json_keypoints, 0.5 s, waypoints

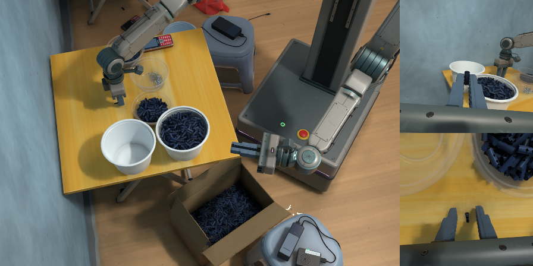R 533 -552 25, 0 1 -100, 69 72 1, 28. L 598 -52 221, 34 -94 0, -94 -34 0, 7. Camera 1253 252 1480, -44 -28 -85, -53 85 -1
{"right": {"points": [533.3, -553.0, 145.4, 516.6, -569.6, 25.3, 550.0, -534.6, 25.5]}, "left": {"points": [557.4, 60.5, 220.8, 585.6, -56.9, 221.1, 611.2, -47.6, 221.0]}}

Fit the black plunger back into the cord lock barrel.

{"right": {"points": [533.6, -552.5, 143.0, 517.0, -569.4, 22.9, 550.3, -534.4, 23.1]}, "left": {"points": [557.3, 60.8, 220.9, 589.0, -55.4, 221.2, 607.8, -48.6, 221.2]}}
